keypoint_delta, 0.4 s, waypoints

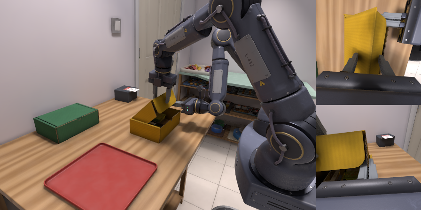R 85 337 845, -86 13 50, 50 2 86, 2. L 28 282 762, 0 99 16, 88 7 -48, 52. Base. Camera 1226, 2 38 92, 100 -4 0

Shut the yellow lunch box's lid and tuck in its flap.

R500500500502497503497497495 L502505499489502504497498500 B500500500
